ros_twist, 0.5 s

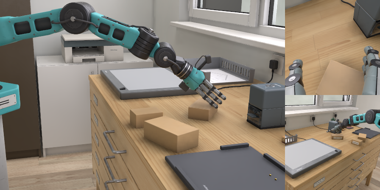R 380 -752 66, 48 -63 -61, -85 -52 -12, 106, tips 0 -64 122, 19 62 123, 0 62 123, -19 63 123. Camera -824 -1138 402, 84 47 -27, 49 -87 0

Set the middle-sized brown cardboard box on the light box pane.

twist: {linear: {x: -0.016, y: 0.172, z: -0.011}, angular: {x: 0.33, y: 0.42, z: 0.38}}
gripper: {position: 0.106}
thumb: {thumb_x: 0.000, thumb_y: 0.000, thumb_z: 0.000}
index: {index_x: 0.000, index_y: 0.000, index_z: 0.000}
middle: {middle_x: 0.000, middle_y: 0.000, middle_z: 0.000}
ring: {ring_x: 0.000, ring_y: 0.000, ring_z: 0.000}
